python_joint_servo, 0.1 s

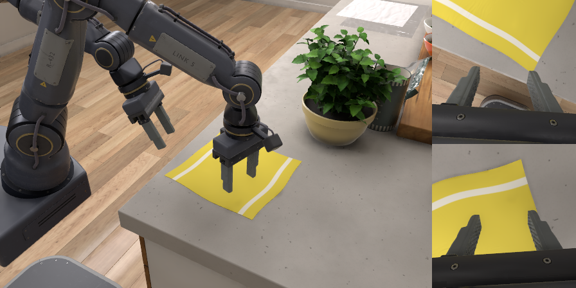R joints 50 11 -19 93 -3 57 -138, 213 -606 55, 2 0 -100, -95 32 -2, 59. L joints -67 62 9 70 -16 40 10, 244 -392 73, 9 -45 -89, -95 -30 6, 60. Torso joints 527. Camera -377 -879 612, 71 40 -58, 49 -87 0
right.servo_j([0.865, 0.184, -0.338, 1.627, -0.058, 1.002, -2.414])
right.gripper.move(0.059)
left.servo_j([-1.167, 1.089, 0.161, 1.229, -0.287, 0.704, 0.177])
left.gripper.move(0.060)
torso.move(0.527)

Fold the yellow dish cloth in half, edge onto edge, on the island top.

right.servo_j([0.956, 0.203, -0.335, 1.611, -0.003, 0.988, -2.680])
left.servo_j([-1.169, 1.165, 0.219, 1.166, -0.321, 0.648, 0.054])
